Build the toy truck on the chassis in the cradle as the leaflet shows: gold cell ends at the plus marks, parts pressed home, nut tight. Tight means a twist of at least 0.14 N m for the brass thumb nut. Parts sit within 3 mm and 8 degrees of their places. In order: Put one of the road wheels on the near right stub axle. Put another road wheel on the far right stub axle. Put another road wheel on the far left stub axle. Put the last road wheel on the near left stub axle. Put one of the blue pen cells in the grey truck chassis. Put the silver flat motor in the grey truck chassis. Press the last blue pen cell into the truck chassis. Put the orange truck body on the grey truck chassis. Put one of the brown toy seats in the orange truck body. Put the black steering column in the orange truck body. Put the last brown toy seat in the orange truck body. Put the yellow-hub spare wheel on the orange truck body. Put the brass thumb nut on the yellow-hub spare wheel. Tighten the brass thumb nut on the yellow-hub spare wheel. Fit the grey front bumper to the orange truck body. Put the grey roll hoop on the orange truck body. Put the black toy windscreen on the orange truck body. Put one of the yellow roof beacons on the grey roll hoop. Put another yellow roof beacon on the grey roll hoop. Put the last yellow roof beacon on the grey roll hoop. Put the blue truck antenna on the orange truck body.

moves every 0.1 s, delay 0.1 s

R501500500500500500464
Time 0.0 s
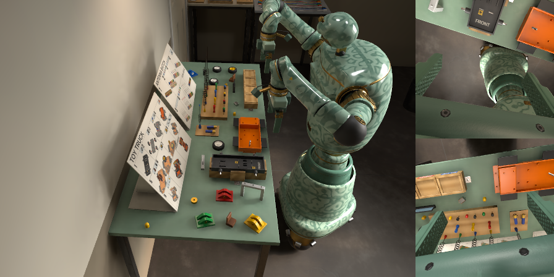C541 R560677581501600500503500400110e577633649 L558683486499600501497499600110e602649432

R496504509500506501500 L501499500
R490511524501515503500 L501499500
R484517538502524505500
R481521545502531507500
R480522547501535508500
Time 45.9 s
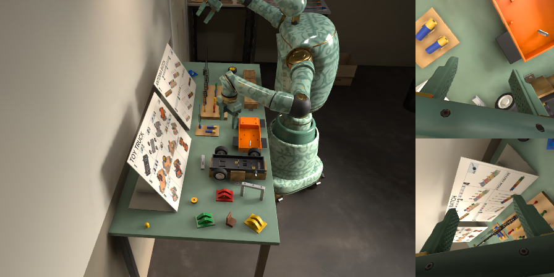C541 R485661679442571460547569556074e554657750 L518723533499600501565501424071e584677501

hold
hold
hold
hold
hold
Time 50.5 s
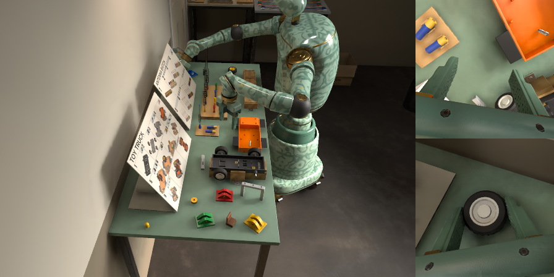C541 R439751679439571464447498585055e539698723 L518724532499600501565501424071e584677501

hold
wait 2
R504484500
R509467500
R518454500
R525449500
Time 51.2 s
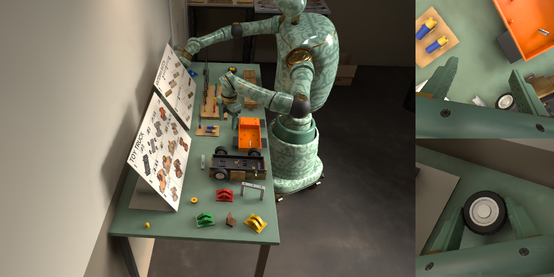C541 R441745679439571465447498585055e539695727 L518724532499600501565501424071e584677501

R530447500
R533447500
R535447499500499500500
R535447499e513469522
R534447499
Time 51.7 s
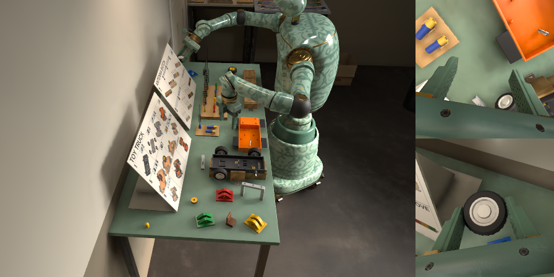C541 R456718679439571464448497585055e545681743 L518724532499600501565501424071e584677501

R534447500
R535447500
R534448500
R532451499
R530455499
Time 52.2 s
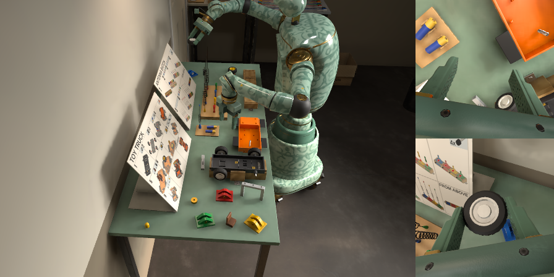C541 R475689679439570464447498585055e554664752 L518724532499600501565501424071e584677501

R525463499
R519471500
R511484500
R504494500
hold
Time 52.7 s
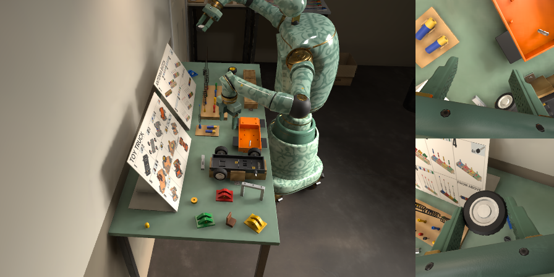C541 R484674678439571464447498585055e557658753 L518724532499600501565501424071e584677501

hold
B500501501
B501507508
B503517522
B504530538
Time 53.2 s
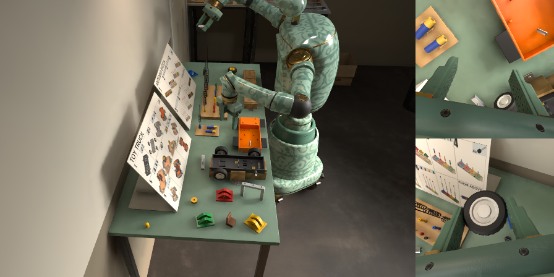C541 R484674677440571463446498584055e556658752 L519723531499600501565501424071e585677500

B505541552
R501499496501500500500 B505550563
B505555570
B505557572
B505557572
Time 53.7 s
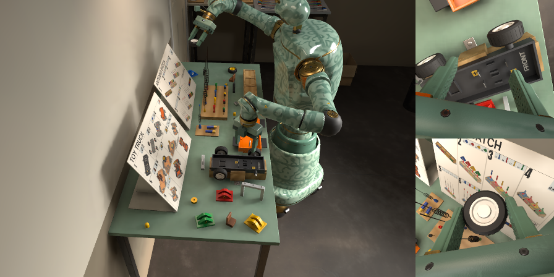C541 R476674625448571452431498572055e532658713 L538724489499600501579501438071e609677472

B505552566
B505544556
B504534543
B503522527
B502511513
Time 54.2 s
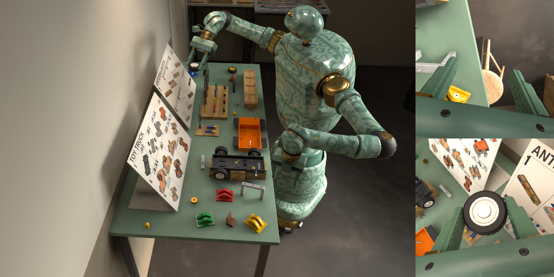C541 R480674566460571443417498556055e515658665 L570724447498600501590502457071e643677446

B503506508
B507509513
B511516523
B515522532
B518528540
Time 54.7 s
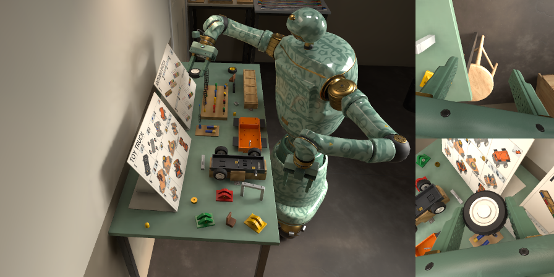C541 R481674548464571439413498549055e508658645 L580724436499600500593501464071e654677438

B520532546
B522535551
B524538554
B524539555
B524538554
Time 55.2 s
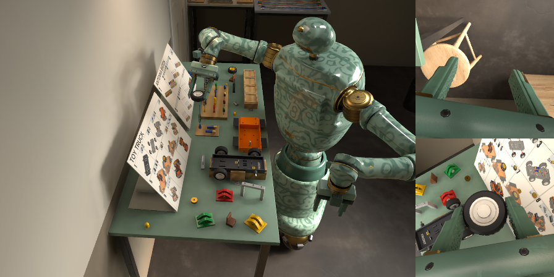C541 R486674506474571435406498535055e498658609 L601724411499600500598501479071e673677426

R501498501 B522535551
B520532546
B518528540
B515522532
B510516523
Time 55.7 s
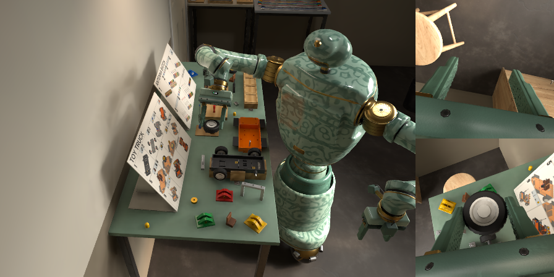C541 R500674460486571431402498518055e493658565 L630724387498600500600502496071e697677415

B506509513
hold
hold
hold
hold
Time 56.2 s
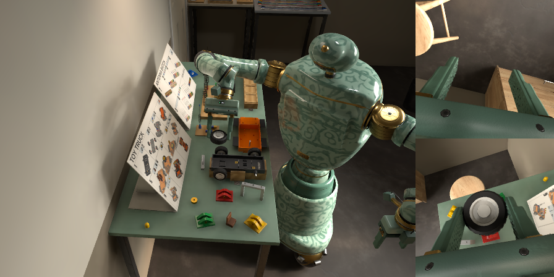C541 R504674450489571430401498514055e493658553 L638724383499600500600501501071e704677413

hold
hold
hold
R510514503509502502500
R520529505519505504500
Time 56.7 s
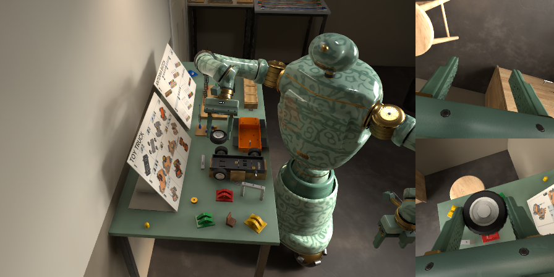C541 R504675450489572431401498514055e493657552 L638724383499600500600501501071e704677413

R525534506525507506500
R525533507528507506500
R524531508529507505500
R523530508529508505500
R522528509529507505500
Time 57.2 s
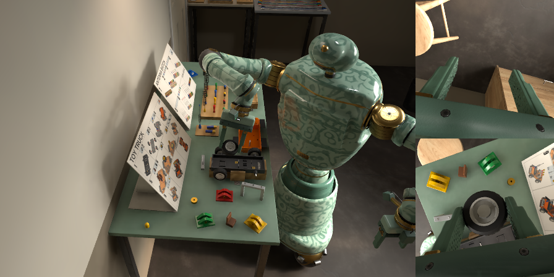C541 R515690453476592468404482520055e500647536 L638724383499600500600501501071e704677413

R522526509529507505500
R522525508528507504500
R523525508528507504500
R524525508528507504500
R524525508528507504500
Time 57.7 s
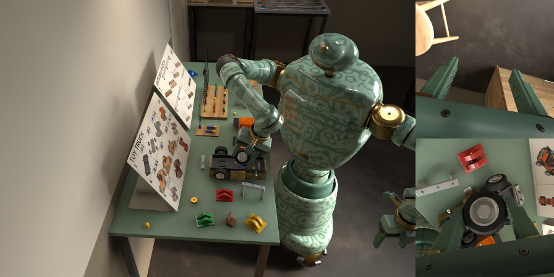C541 R527705457468592521408464518055e517642510 L638724382499600500600501501071e704677413

R525526508529506503500
R526526508528506503500
R525525506524506503500
R522521505518505503500
R514512503510502501500
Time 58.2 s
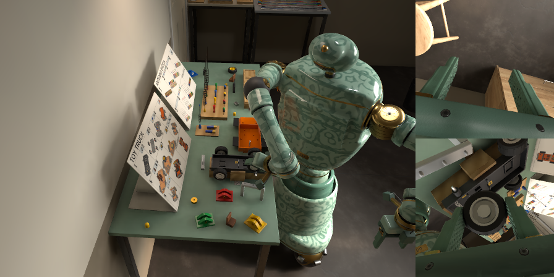C541 R540718461469567567413452508055e542653489 L638724382499600500600501501071e704677413

Re504509496
R500500501500500500500
hold
hold
hold
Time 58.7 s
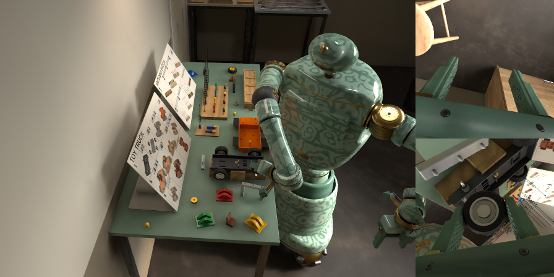C541 R543721461469561573413450505055e547658485 L638724382499600500600501501071e704677413

R499500501501500500500
R499507500
R500516500
R500521501
R500521501
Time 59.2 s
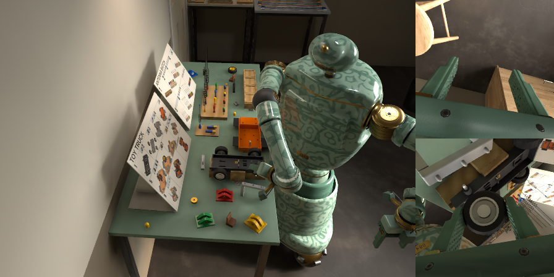C541 R543726461469560574414450505055e547662484 L638724382499600500600501501071e704677413

R500521500e496520499
R500521500
R500521501
R500519501
R498514500
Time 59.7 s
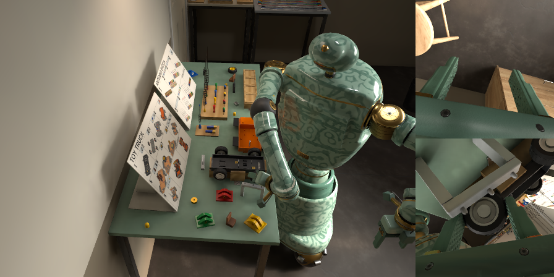C541 R543736462469560574414450504055e547670484 L638724382499600500600501501071e704677413

R497507500
R498502500
hold
R500500501
hold
hold
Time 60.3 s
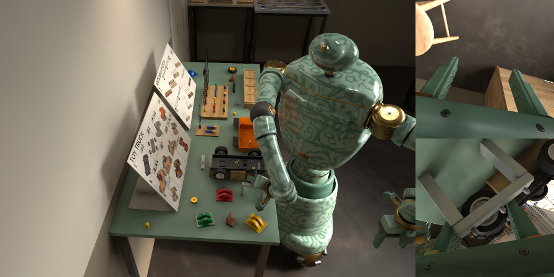C541 R542740462469560574414450504055e546674484 L638724382499600500600501501071e704677413

R501499502
R502498505499499500500
R501498506
R500499507
R500500507
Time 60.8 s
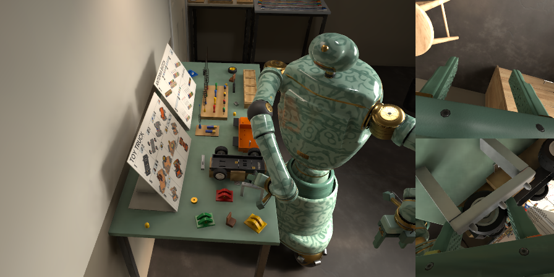C541 R542740464468561573414450504055e543672485 L638724382499600500600501501071e704677413

R501499506
R501499504
hold
hold
hold
R500499505
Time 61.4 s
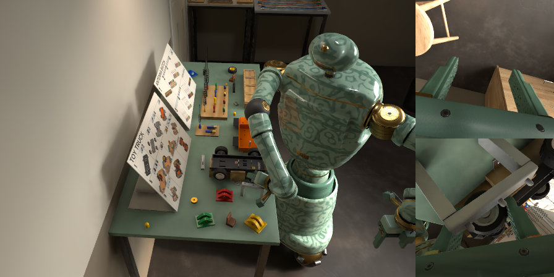C541 R542740465468561573413450504055e542672485 L638724382499600500600501501071e704677413

R501499509
R501499510
R500499511
R500500511
R499500513
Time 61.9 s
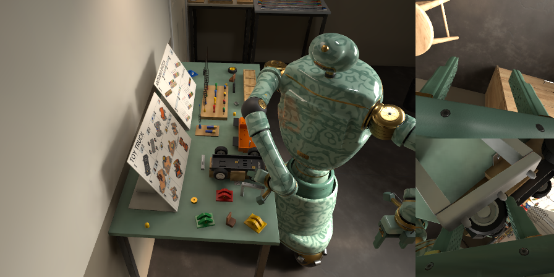C541 R543740468468561572414450504055e538670487 L638724382498600500600502501071e704677413

R500500513
R499501511
R499501506
R498501500
R498501497
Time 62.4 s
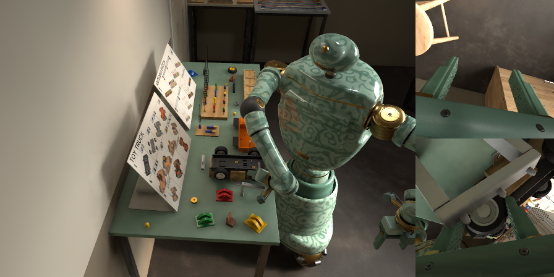C541 R543739468468562572413450504055e538670487 L638724382498600500600502501071e704677413

R498501495
R499500496
hold
hold
R499500497500498500516
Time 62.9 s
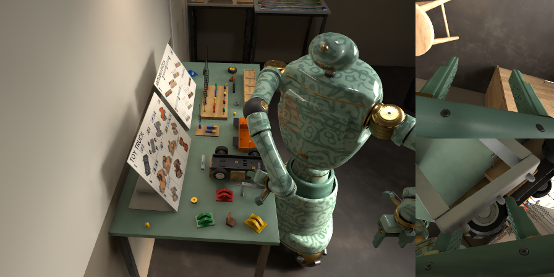C541 R542740467470560574413450505055e540671486 L638724383499600500600501501071e704677413

hold
hold
hold
R500499500499500500500
hold
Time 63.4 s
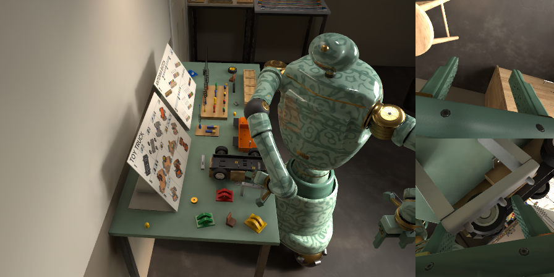C541 R542740466469560573413450504071e541671486 L638724382499600500600501501071e704677413

hold
hold
R500492497
R500485492
R500481489
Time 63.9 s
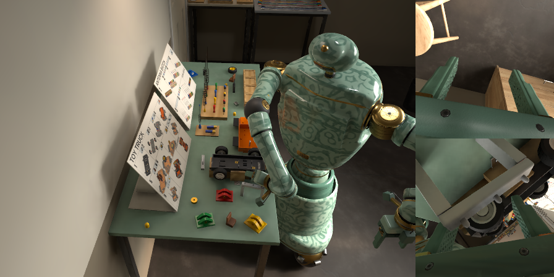C541 R542738465469561573413450504071e541670486 L638724382499600500600501501071e704677413

R500482490
R501487494
R502491498
R503488500
R501482501
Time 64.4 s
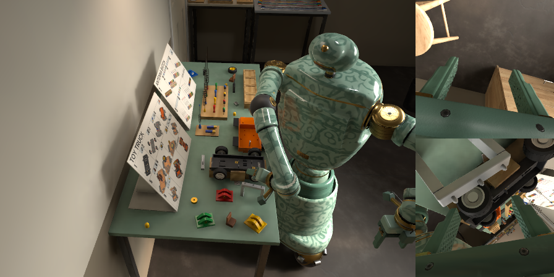C541 R543731461469561573413450504071e546666484 L638724382499600500600501501071e704677413

R500479501
R500478501501501500500
R500478500
R500479500
R500479501
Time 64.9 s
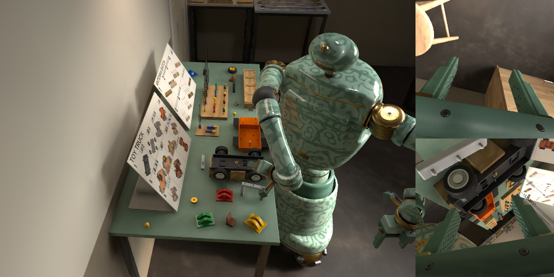C541 R543720461470560574413450505071e548658485 L638724382499600500600501501071e704677413

R500480501
R500487501
hold
hold
hold
R501501499491500496500e474499509 L482498505497504502460
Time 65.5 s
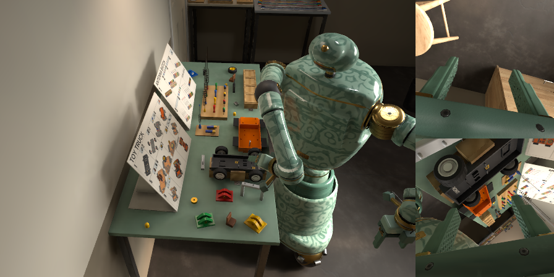C541 R543713461470560574413450505071e549652486 L638724382499600500600501501071e704677413

R502503497482500492500 L463498509495509503460
R500503496476500490500 L446497513492514504468
R501503496476500490500 L438496514489517505500
R502501495476501490500 L438495514488517505500
R502501495477501490500 L442495513488516505500
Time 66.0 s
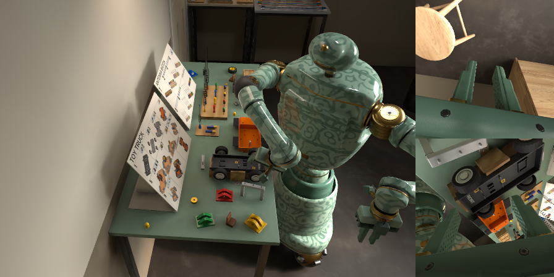C541 R543715460478583552408465517071e529653495 L618723387492599490598506482024e692682406

R502502495477501490500 L451497511491513504500
R502501495477500490500 L463497509494509502500
R503500494477500489500 L480498505496504501500
R502499495478501490500
R502499497486501494500e484520516
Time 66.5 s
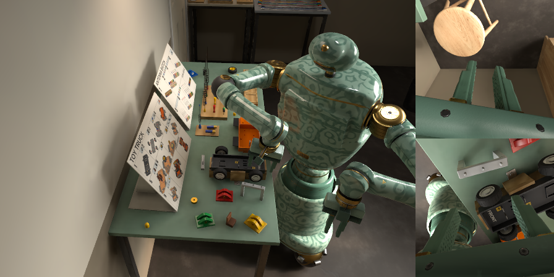C541 R545716456497600509404495527071e507664513 L595721392485596477593506463024e674687400

hold
hold
hold
hold
hold
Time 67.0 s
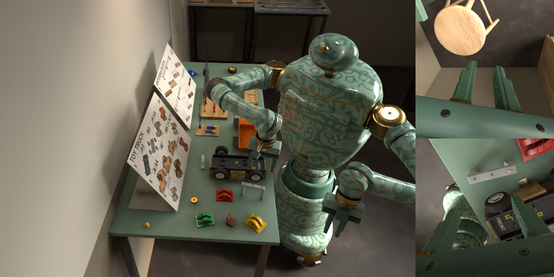C541 R545716456500600501404500528071e505667514 L595721392484596477593506463024e674687400

R500501501
hold
hold
hold
B500500498
B498498491
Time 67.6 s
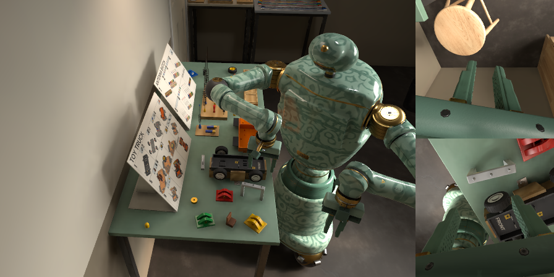C541 R545716456500600501404500528071e505667514 L595721392484596477593506463024e674687400

B495495480
B492492469
B490489459
B488486449
B485485441
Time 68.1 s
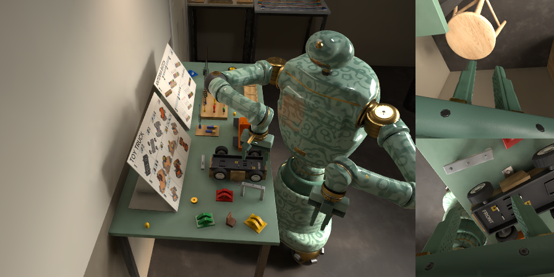C541 R538716468500600501407500536071e504667529 L583721399482596479589506455024e662687401

B483483434
B482482428
B480480422
B479480419
B479479418
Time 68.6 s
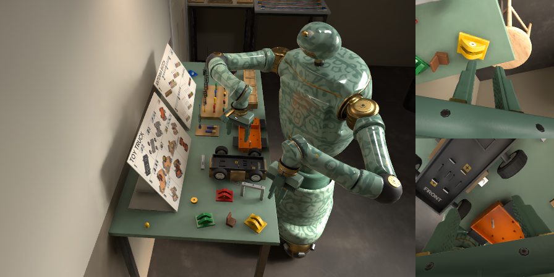C541 R524716510501600501420500560071e509667584 L548722432478596484573506432024e621687414

B479479417
B479480419
B480480422
B482481426
B483483432
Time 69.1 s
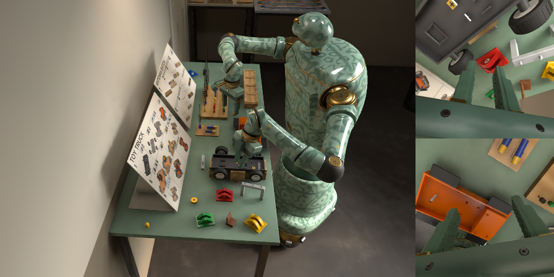C541 R522716553501600500439500579071e524667623 L524721471474596491553506415024e593687431

R500500499 B484485439
B487486447
B489488456
B492491466
B495494477
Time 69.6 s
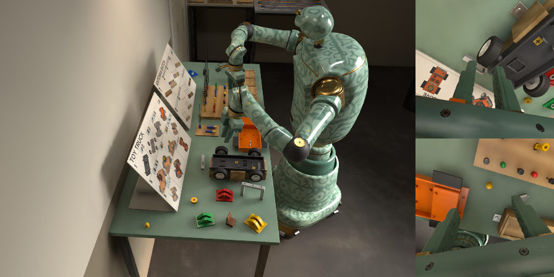C541 R528716588501600500458500591071e547667658 L513721508473596497532506406024e570687455

B497497488
hold
hold
hold
hold
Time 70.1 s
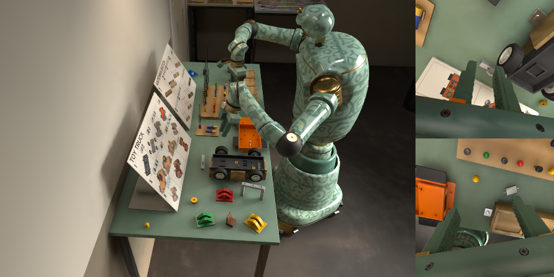C541 R530716592501600500461500592071e550667660 L512721513473596498529506405024e568687457

L494504513500503502500
L487510526499507504500
L480515537498510507500
L477516543498513509500
L475518547497515510500
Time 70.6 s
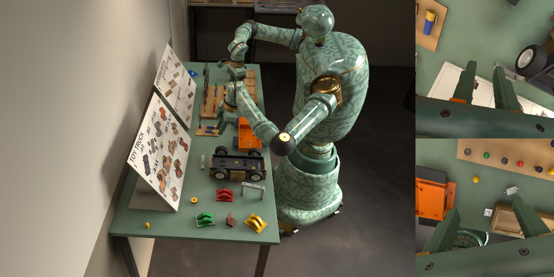C541 R530716592501600500461500592071e550667660 L505726524466594499519506402024e560694467

L475519547497515511500
L477520544497514511500
L481520538497512509500
L487521527498508507500
L492520516499505505500
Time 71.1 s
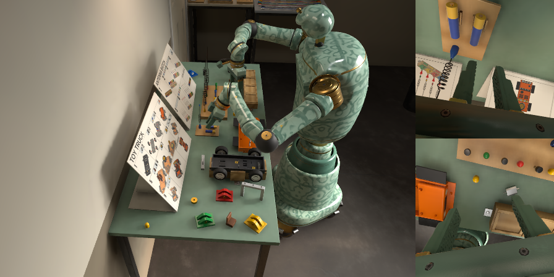C541 R530716592501600500461500592071e550667660 L494735545453588503496501400024e553703480

L497512506
hold
L501500500
hold
hold
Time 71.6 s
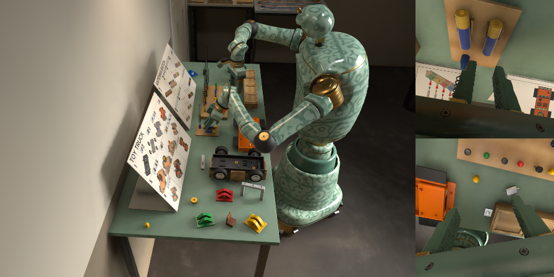C541 R530716592501600500461500592071e550667660 L492741549450586504492500400024e553707483

hold
L500513500
L500525500
L501520500
L501506500
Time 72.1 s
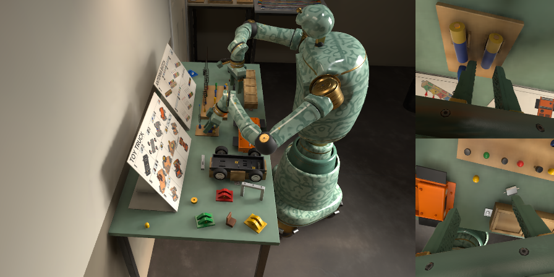C541 R530716592501600500461500592071e550667660 L492748549450586504492500400024e554710484

hold
hold
L500500500500500500476
hold
hold
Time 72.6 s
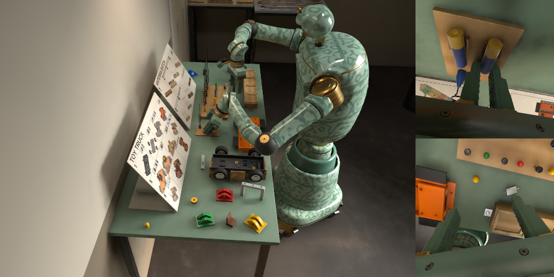C541 R530716592501600500461500592071e550667660 L492748549450586504492500400013e555710484

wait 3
L500490500
L500479499
L501464498
L503453495500499500500
L507447488
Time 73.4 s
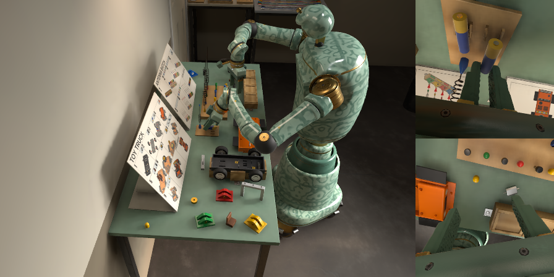C541 R530716592501600500461500592071e550667660 L492738548449586505492500400013e552704482

L512448478
L518458466
L523470456
L526483450500499499500
L528492447
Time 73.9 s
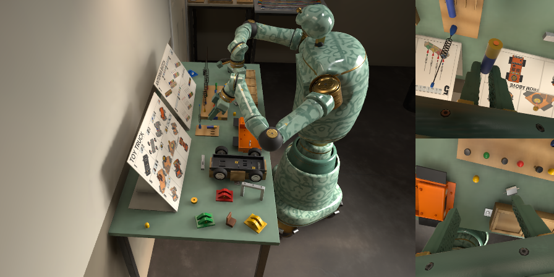C541 R530716592501600500461500592071e550667660 L499717535449586504492500400013e557693470

L529498446
L530500445
L530501445
L529501446
L529505446
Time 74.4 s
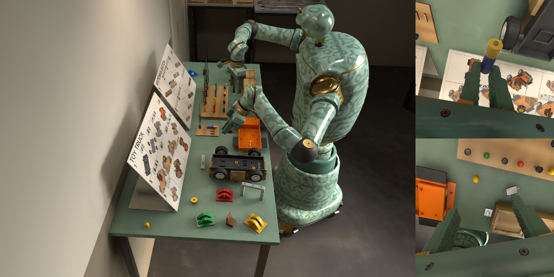C541 R530716592501600500461500592071e550667660 L516716504449586504493500400013e591682444

L528510448
L524519456
L519527466500499500500
L511530480
L506528491
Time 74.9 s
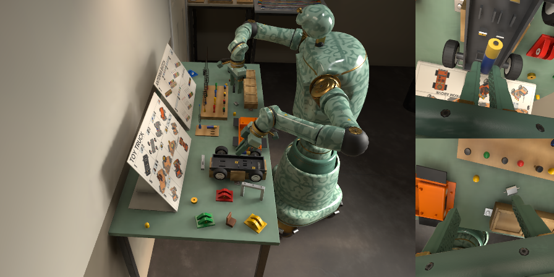C541 R530716592501600500461500592071e550667660 L527725482449586503494500400013e615666441

L502517497
hold
hold
L501499501
L501500501
L500502500
